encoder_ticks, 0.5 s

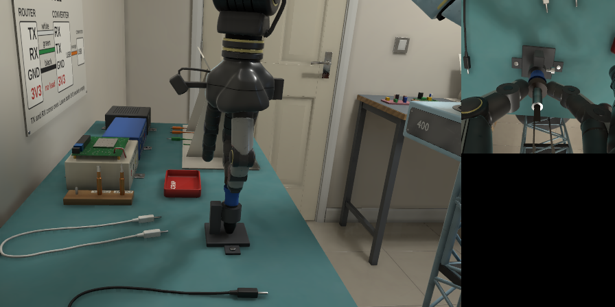R joints 46 49 71 122 120 -56 -29, 594 67 965, 1 0 -100, -3 -100 0, 20, tips 0 -24 175, 30 100 175, 0 19 178, -30 100 175. Torso joints 521. Camera 717 628 1186, -19 -93 -31, -98 18 6
2576,2605,2858,3435,3419,1407,1715,20,0,-24,175,30,100,175,0,19,178,-30,100,175,521

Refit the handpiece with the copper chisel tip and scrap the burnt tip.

2609,2696,2938,3437,3347,1316,1178,5,0,-5,168,30,99,175,0,-11,163,-30,99,175,521
